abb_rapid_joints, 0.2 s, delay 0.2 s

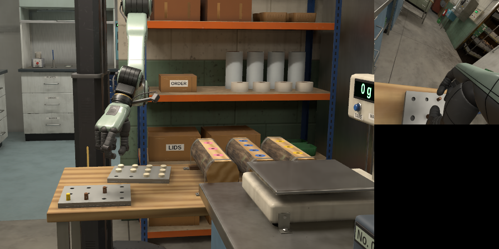R joints 87 27 84 -16 -78 25, 80 -667 930, 0 1 -100, -39 -92 -1, 15, tips 22 33 129, 23 80 130, 8 53 90, -14 48 80. Torso joints 705. Base. Camera 294 -2102 1302, 0 98 -18, 100 0 1
MoveAbsJ [86.9,26.8,84.2,-15.5,-78.0,25.0], vmax, fine, tool0;
g_MoveTo 14.5;
Set_thumb [22.4,32.8,129.0];
Set_index [23.0,80.2,130.4];
Set_middle [8.2,52.7,89.7];
Set_ring [-13.6,48.4,79.7];
Set_torso [705.5];
Set_base [0.0,0.0,0.0];

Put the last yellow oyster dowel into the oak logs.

MoveAbsJ [94.3,32.2,70.6,-15.9,-69.4,26.6], vmax, fine, tool0;
g_MoveTo 15.0;
Set_thumb [22.4,32.7,129.0];
Set_index [23.6,80.5,130.4];
Set_middle [8.2,52.7,89.8];
Set_ring [-13.6,48.8,79.5];
Set_base [0.1,0.0,0.0];
